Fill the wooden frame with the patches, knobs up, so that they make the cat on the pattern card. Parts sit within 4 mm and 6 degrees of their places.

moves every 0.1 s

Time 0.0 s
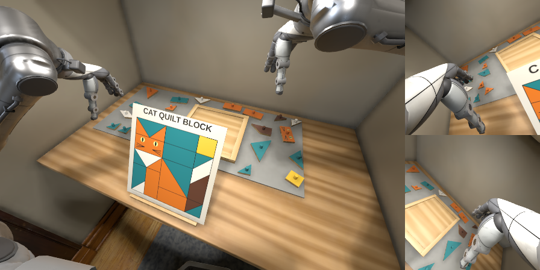C546 R547551351500600500516500599104t509490633i525612635m507613635r489613631e623526294 L428573354500600500484500401104t509510633i525388635m506387635r489387631e365581294

R501501499 L501500499
Li499500500m500502500
Li497500500m499521498r499511501
Li494500500m499547484r499545493
Li493500500m500557458r500563468
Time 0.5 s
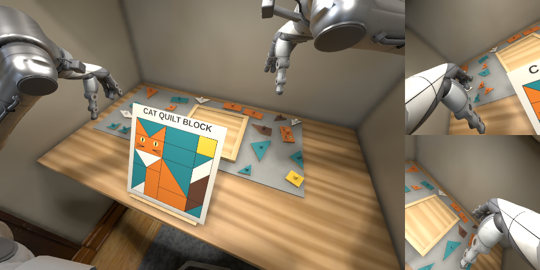C546 R547551352500600499516501599104t509490633i525612635m507613635r489613631e623526294 L428573354500600500484500401087t509510633i520388635m505426625r487420629e365581294

Lm501540455r501552444
Lm501516469r502523451
hold
Lm500501493r500499492
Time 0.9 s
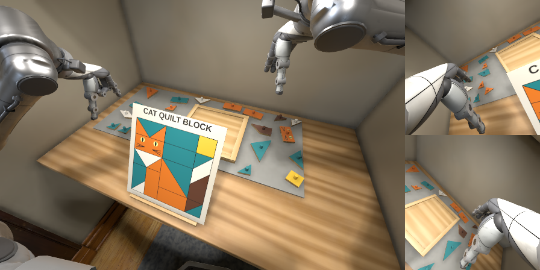C546 R547551352500600499516501599104t509490633i525612635m507613635r489613631e623526294 L428573354500600500484500401073t509510633i517389635m506453585r489457573e365581294

R501500498 Lm500500495
Ri499500500m500498500
Ri497500500m499479498r500489501
Ri494500500m498453484r499455493
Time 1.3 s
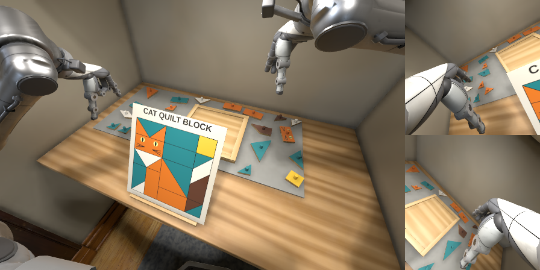C546 R547551351500600499516500599099t509490633i523612635m506598634r489605632e623526294 L428573354500600500484500401073t509510633i517389635m506453581r489456571e365581294

Ri493500499m500443458r499437468
Rm501460455r500448443
Rm502484469r500478451
Rr501496478
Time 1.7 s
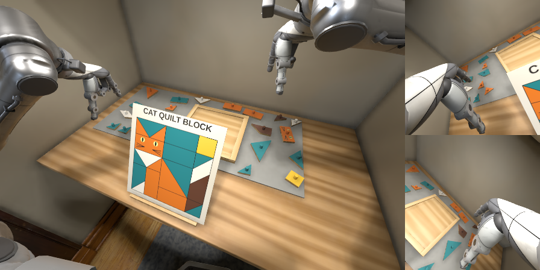C546 R547551351500600499516500599074t509490633i517612634m506547586r488543575e623526294 L428573354500600500484500401073t509510633i517389635m506453581r489456571e365581294

Rm500499493r501500494
Rm500500495r501500497
hold
B504505493
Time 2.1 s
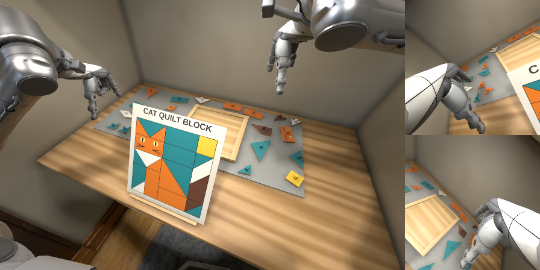C546 R547551351500600499516500599074t509490633i517612634m507547581r489543572e623526294 L428573354500600500484500401073t509510633i517389635m506453581r489456571e365581294

B513514477
B523525460
R498503504 B531533448
B533536444
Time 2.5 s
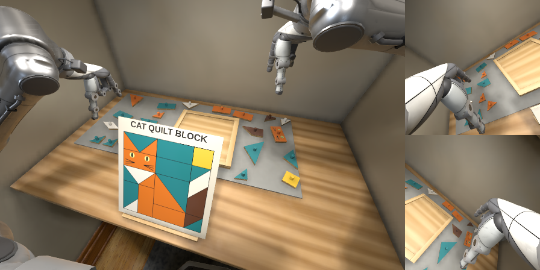C546 R547552352500600499516501599074t509490633i517612634m507547581r489543571e623526295 L428574355500600500484500401073t509510633i517389635m506453581r489456571e366581289

B531533448
B523524461
B512512479
hold
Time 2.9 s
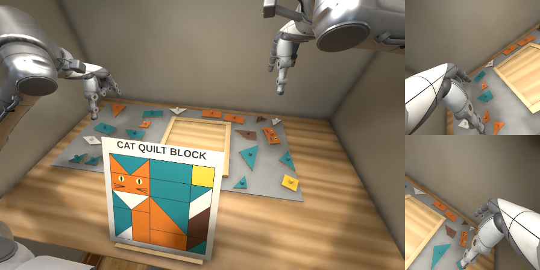C546 R547551351500600499516501599074t509490633i517612634m507547581r489543571e624526292 L428574353500600499484499401073t509510633i517389635m506453581r489456571e366580292

hold
hold
hold
hold
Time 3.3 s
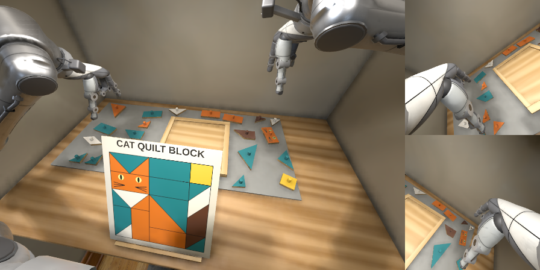C546 R547551351500600499516501599074t509490633i517612634m507547581r489543571e623526294 L428573354500600500484500401073t509510633i517389635m506453581r489456571e366581294

hold
hold
hold
hold
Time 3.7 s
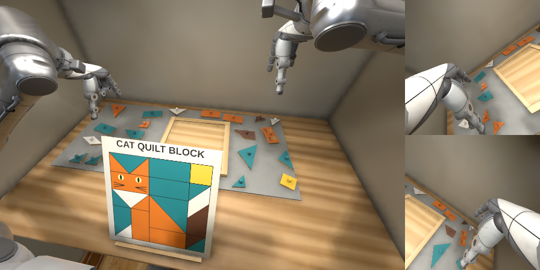C546 R547551351500600499516500599074t509490633i517612634m507547581r489543571e623526294 L428573354500600500484500401073t509510633i517389635m506453581r489456571e365581294

hold
hold
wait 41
R504506503500502500500t501505501i500491502 L500503501500498500500t501495501i500504501e498496500
R508513508500505500500t501509501i499488502 L500507503500495500500t501491501i499507501e496492498
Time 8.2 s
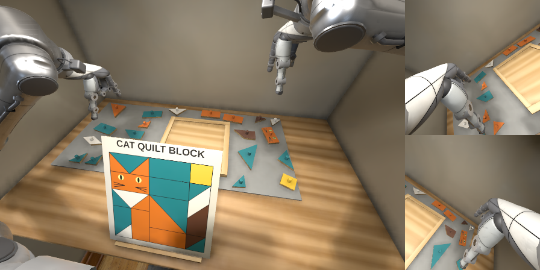C546 R547552352500600499517501598071t509491633i517610634m507547581r489543571e623526294 L428574355500600500485500401071t509509633i517391635m506453581r489456571e365580294

R513521513501509500500t502511501i500486501 L499512505500492500500t502489500i500509500e494489496
R517527517501512500500t502510500i500489500 L499516507500489500500t502490500i500505499e493487495
R519530520500514500500t502509500i500490500 L499518508501487500500t502491500i500503498e494487496
R520531520500514500500t502509500i500491500 L499518508501487500500t502490500i500504499e495486498
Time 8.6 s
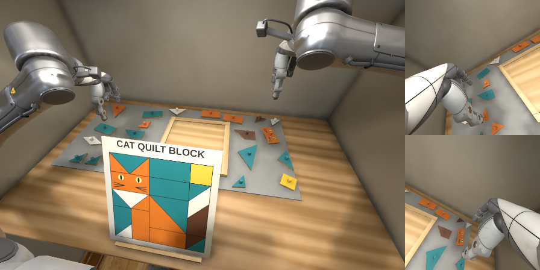C546 R554563360500600499534501594049t511505634i516593636m507547581r489543571e624532296 L427580358500600500501500400052t511495634i517402636m506453581r489456571e362576291

R520531520501514500500t502510500i500490500 L498519508501488500500t502490500i500508500e497488500
R521531520501515500500t502510500i500489500 L498518508501487500500t502489500i500510500e502495505
R520531520500515500500t502509500i500489500 L499518508500487500500t502490500i500511500e504497508
R520532520500514500500t502509500i500489500 L499518508500487500500t502491500i500510500e504496508
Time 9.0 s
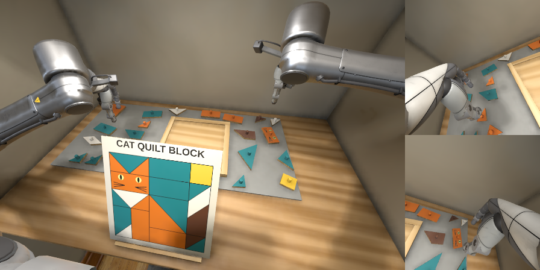C546 R562576369500600499553501585030t513517634i516580636m507547581r489543571e623540298 L426588362500600499520499402033t513482634i516413635m506453581r489456571e362572292

R520531520501514500500t501507500i500494500 L498518508501487501500t501492500i500510500e506500509
R520531519501514499500t501508500i500494500 L498518508501487501500t501494500i500511500e506499510
R520531520501514499500t502509500i500496500 L499518508500487500500t501493500i500511500e505497510
R520531520501514500500t500502500i500495499m500500499 L499518508500488500500t501493500i500505500e508503511
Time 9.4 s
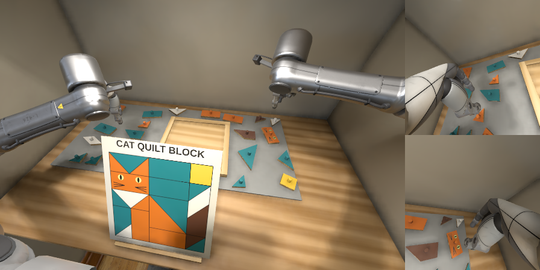C546 R571589378500600499570501572016t515527634i517571636m507547580r489543571e620547301 L425596366500600500539500408017t515473634i517426636m506453580r489456571e363572295

R520530520501515500500t500505499i501491498m500500497r500501497 L499518508500488500500t500498500i499504500e508503511
R520531520501515500500t500501500i499499500m500501500r500501500 L499518508501487500500i500501500e507498511
R520531520501514499500i499500500m500500501r500500501 L498518509501487500500t500498499i500506498m500500499r500500499e508496512
R520532520501514499500t500505499i500497499m500500499r500499500 L498518508500487500500t500499500i500502499m501500500r501500500e508496512
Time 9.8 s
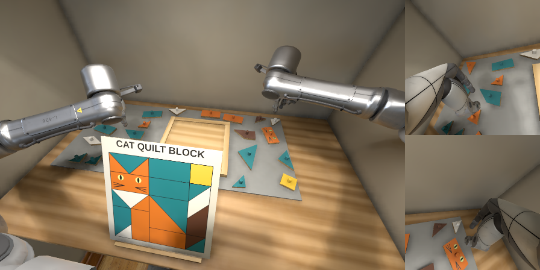C546 R579603387500600499584501555012t515530634i516568635m507547580r489544571e615554304 L424604370500600500556500417012t515470634i517430635m506453580r489456571e366572299

R519535520501514500500t500502500i500502500m500500501r500499500 L498518508500487500500i500501500e509496513
R518536519501513500500m500500501 L499518508500487500500t500496500i500504500m500500499r500500499e509497513
R514530514501510500500r500500501 L499520508500488500500t500493498i501508498m500500496r500500497e510498513
R509522508501506500500 L499522507501489501500t500500501i500499500m499500500r499500500e510500512
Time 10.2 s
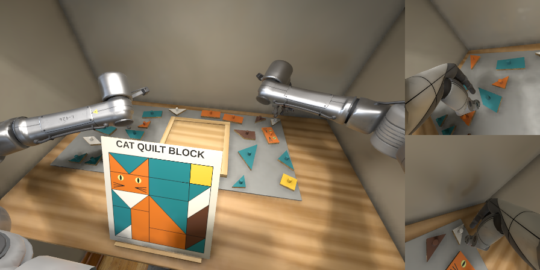C546 R587617395499600499592501538010t515532634i517569635m507547580r489543571e608562308 L423612374500600499571499430005t516466633i517435634m507453578r489456570e369571303

R504511503502503499500 L499521505501491501500t499503501i499495501r500500502e508504509
L499517503500494500500t499503501
L500510501m500500501
hold
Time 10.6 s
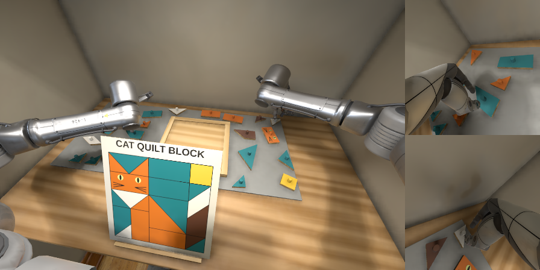C546 R588619397500600500593500535010t515532634i517569635m507547580r489543571e607563308 L423619376500600499578500437010t515468634i516431635m506453580r489456572e372572305

hold
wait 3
R501501498 L501500498
hold
R501501498
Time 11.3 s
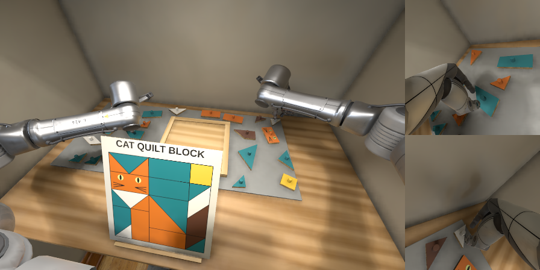C546 R588620396500600500593500536010t515532634i517569635m507547580r489543571e607563308 L423619376500600499577500437010t515468634i516431635m507453580r489456572e372573305

hold
hold
hold
L501500499e499483504
Le499468507
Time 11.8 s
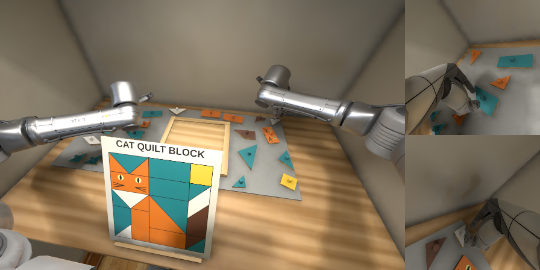C546 R588620396500600500593500536010t515532634i517569635m507547580r489543571e608563308 L423620376500600500577500437010t515468634i516431635m507453580r489456572e371570306

Le499462507
Le501463507
Le502464506
Re497500503 Le504465507
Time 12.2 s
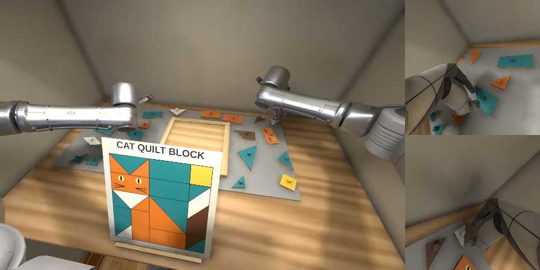C546 R588621396500600500593500536010t515532634i517569635m507547580r489543571e607564308 L423620376499600500577500437010t515468634i516431635m507453580r489456572e371555308

Le505467506
Le507469506
Le508469506
Le511470507
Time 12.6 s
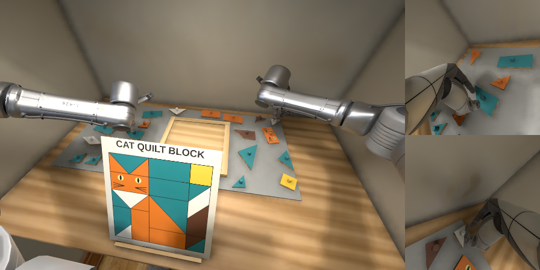C546 R588620396500600500593500536010t515532634i517569635m507547580r489543571e608563308 L423620376500600500577500437010t515468634i516431635m507453580r489456572e374541311

Le509474505
hold
hold
hold
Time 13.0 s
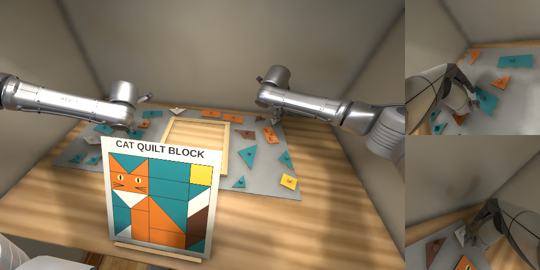C546 R588620396500600500593500536010t515532634i517569635m507547580r489543571e607563308 L423619376500600500577500437010t515468634i516431635m507453580r489456572e376534312

L502508503
L505515506t500498500i500501500
L504516504t501495500i500504500
L502512501
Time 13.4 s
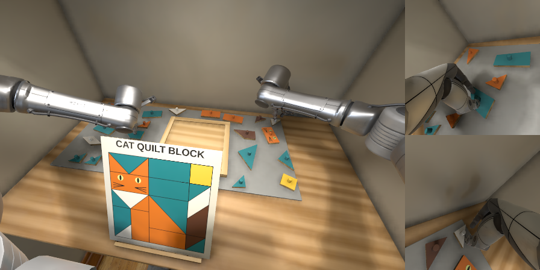C546 R588620396500600500593500536010t515532634i517569635m507547580r489543571e607563308 L424625378500600499577500437006t516465634i517433635m507453580r489456572e378537314

L501508498t501495500i501504500e504501504
L501504498501500500500t501496500i501505500
Lt501496500
L500501499t500499500i500501500
Lt500496498i500504498m500500499r500500498
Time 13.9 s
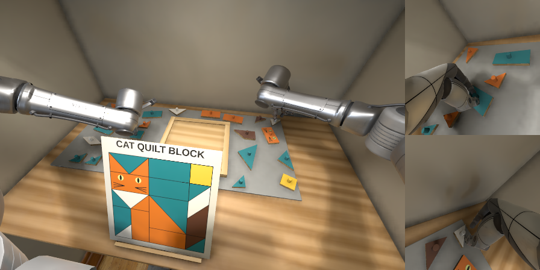C546 R588620396500600500593500536010t515532634i517569635m507547580r489543571e607563308 L424627378500600500577500437001t517462634i517437635m507453580r489456571e378538315

Lt501493497i501507497m500500496r500500497
Lt501493498r500500497
L501499499t501492498m500500497r500500497
L501493499t501492498i501506498m500500497r500500497
L502485499t501492498i501507498m500500497r500500497
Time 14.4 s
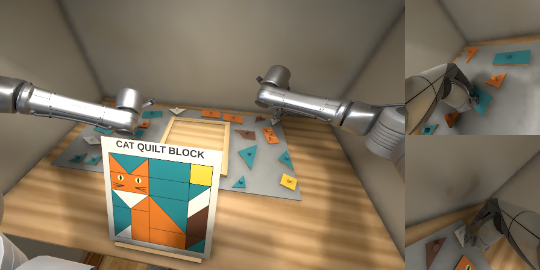C546 R588620396500600500593500536010t515532634i517569635m507547580r489543571e607563308 L424625378500600500577500437000t517461634i517437635m507453576r489456567e378537314

L511477498500505500500t500493498m500500497r500500497
L524473498500511500500t500493498m500500497r500499497
L541476498500519500500t500493498i501508498m500500497r500499497
L556482498500526500500e517490513
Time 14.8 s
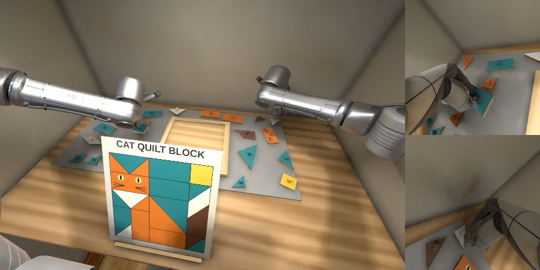C546 R588620396500600500593500536010t515532634i517569635m507547580r489543571e608563308 L434615378500600500566500425000t517461634i517437635m507453572r489455563e379533315

L563491498500530500500t500492498m500500497r500499498e521495517
L565497498500531500500e523500519
L565500498500532500500e524502519
L565501498500532499500t500492497m500499498r500499499e527503519
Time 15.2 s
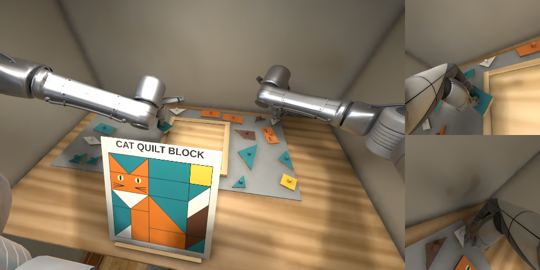C546 R588620396500600500593500536010t515532634i517569635m507547580r489543571e607563308 L462613377499600500526500403000t517461634i517438635m507452569r489454561e389532322

L565501498500532499500e527504518
L565500498500532499500e530504518
L565501498500531499500e530502517
L565500498500531498500t500492498e532501516
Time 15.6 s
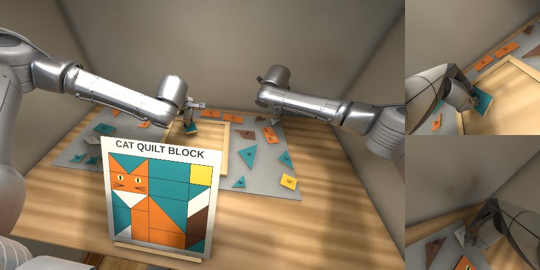C546 R588620396500600500593500536010t515532634i517569635m507547580r489543571e607563308 L490613376498600500479499402000t517461634i517438635m507451568r489453560e402533330

L564501497500531498500e534501515
L559501497500528499500
L545504498500521499500t500492498
L529507499500514498500t500492497
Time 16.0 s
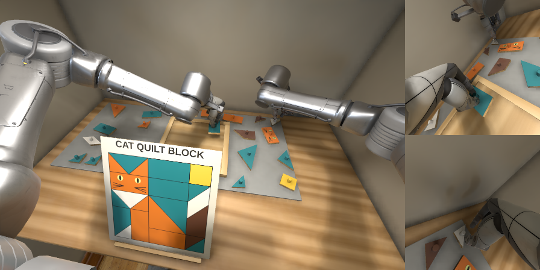C546 R588620396500600500593500536010t515532634i517569635m507547580r489543571e607563308 L514614375498600499442498419000t517461634i517438635m507451568r489453560e417533336

L513505500501507498500t500492497
L502502500t500492497
L499501499500500499500t500492498
Lt500492498
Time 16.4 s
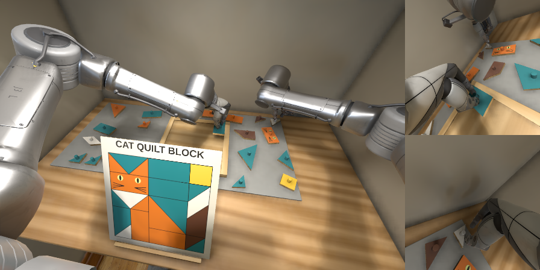C546 R588620396500600500593500536010t515532634i517569635m507547580r489543571e607563308 L518615375499600500437500422000t517461634i517438635m507451568r489453560e419535337

L500501499t500492498
Lt500492498
Lt500492497
Lt500492497
L499501499t500492497
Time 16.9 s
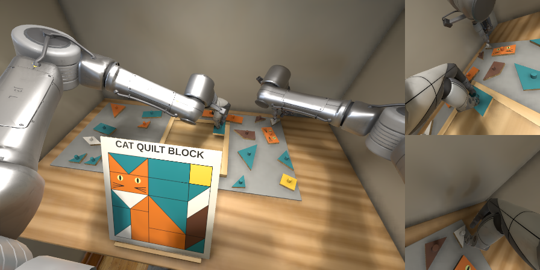C546 R588620396500600500593500536010t515532634i517569635m507547580r489543571e607563308 L518615375500600500437500422000t517461634i517438635m507451568r489453560e419535337

Lt500492498
Lt500492498
Lt500492498
Lt500492498
R499503501 L499504499t500492497
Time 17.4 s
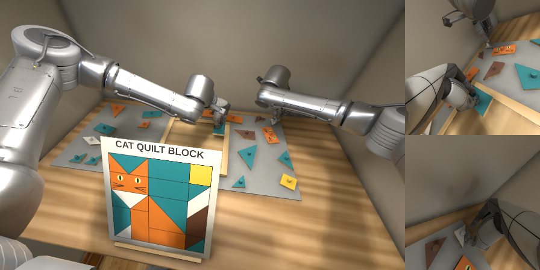C546 R588620396500600500593500536010t515532634i517569635m507547580r489543571e607563308 L518615376500600500437500422000t517461634i517438635m507451568r489453560e419535337

R498509505 L497509500t500492497
R497514506t501504500i500498500 L497513500501500499500t500492497
R499514503500500500500t501505500i500496500 L498514499t500492498
R500510500t501505500 L500512499t500492498
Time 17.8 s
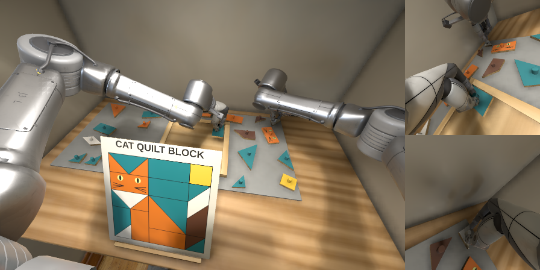C546 R587625398500600500593500536006t516535634i517567635m507547580r489543571e604566309 L517620376501600501437501422000t517461634i517438635m507451568r489453560e418540337

R500505498t500504500i500496500 L500509499t500492498
R500502498t501504500i501496500 L501506499t500492498
R500501499t501504500i501496500 L502503500t500492498
Rt500501499i500498499 L502502500t500492497
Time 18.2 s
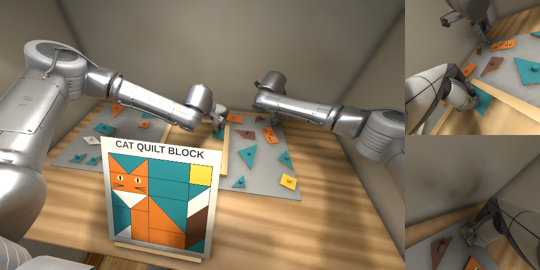C546 R587626398500600500593500536001t516538635i517564636m507547580r489543571e604567309 L517622376501600501437501422000t517461634i517438635m507451568r489453560e419542338

Rt500505498i500494498m500500498r500501498 L502502500t500492497
Rt501507498i501493498m500500496r500500497 Lt500496499i501504499
Rt501508498r500500497 L500501499t500500501i500501500
R500496499t501508498m500500497r500500497 L500502499i500499500
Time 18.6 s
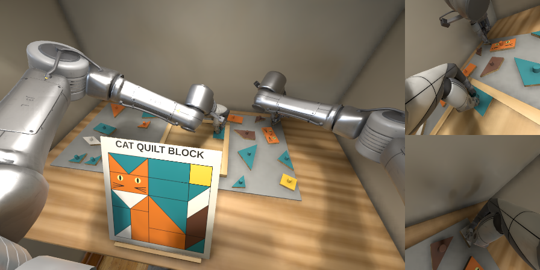C546 R587626398500600500593500536000t517539634i517563635m507547577r489543569e604567309 L518623376501600501437501422001t516462635i518437636m507451568r489453560e419543338

R500490499t501508498i501493498m500500497r500500497 Lt500501500
R500482499t501507498m500500497r500500497 Li500499500
R499475498t501507498m500500497r500501497 Lt500501499i500498500
R498474498t501507498m500500497r500501497 L499497498t499505499i499495500m500500501r500500501e502494500
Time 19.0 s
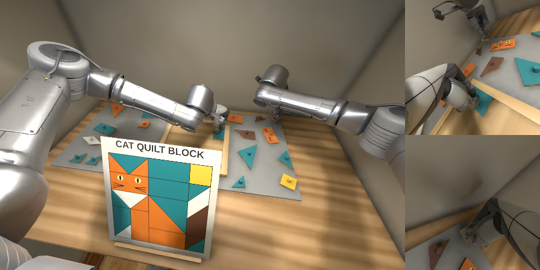C546 R587619398500600500593500536000t517539634i517563636m507548574r489544565e605563309 L518623376501600501437501422003t516463634i517436636m507451568r489453560e419543338

R496480498t501507498m500500497r500501497 L499490498t499507500i499494500m500500502r500502505e501487499
R493488498 L495481497500502500500t499505500i499496500m500501508r500503507
R489495497t501507498m500500497r500501498 L486475494499505501500m500501505r500502507
R483498496e489496507 L473469491499509501500m500501507r500501505
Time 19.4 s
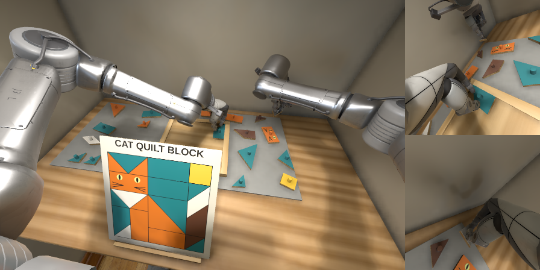C546 R584612398500600500593500536000t517539634i517563636m507548570r489545562e604560310 L515615375500600500434500425011t515469634i517430636m507453574r489456567e416535336

R477500495500501500500 L458465489499515500500m500500506r500500503
R469500494t501507498m500501499r500501499 L449464488500518500500r500500502
R462501492 L446464488500519500500
R453500491 L450468488499519501500r500500501
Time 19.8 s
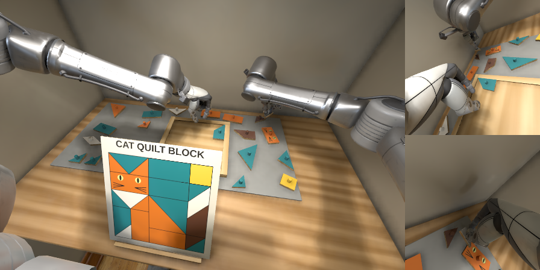C546 R571613396500600500594500535001t517539634i517563636m507549568r489546560e599561313 L495600371500600501418501443011t515469634i516430636m507453579r489456571e397519324

R443500489499501500500e466495515 L457474489499516501500e478464470
R434501487e458477517 L463479491499514501500e481478475
R430500487500501500500e452466517 L465483492499513501500e479492479
R430500487e446468514 L461484490499515501500m500500501e474503479
